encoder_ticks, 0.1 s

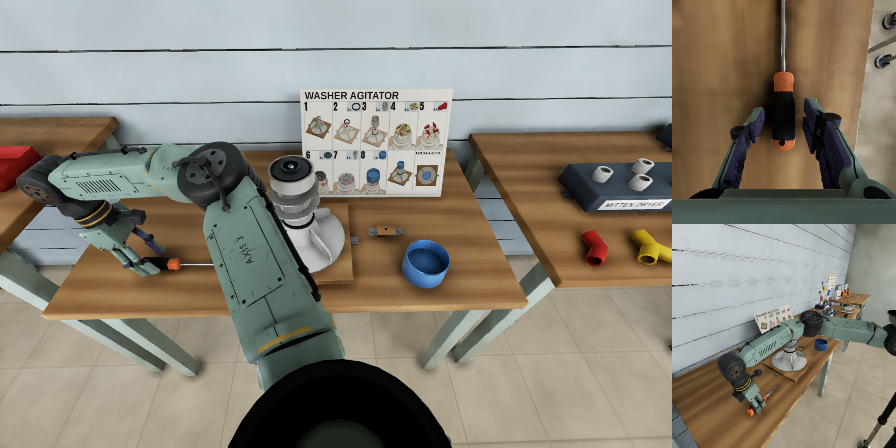R joints -23 98 -106 63 104 -94 -10, 609 458 38, -2 -26 -96, -100 -7 4, 50. Torso joints 600. Base. Head 2 49. Camera 234 2 607, 66 2 -75, 3 -100 0
1783,3157,837,2766,3229,976,1931,50,600,0,0,2048,2069,2602

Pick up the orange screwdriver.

1787,3149,833,2772,3224,987,1934,50,599,0,0,2048,2069,2602
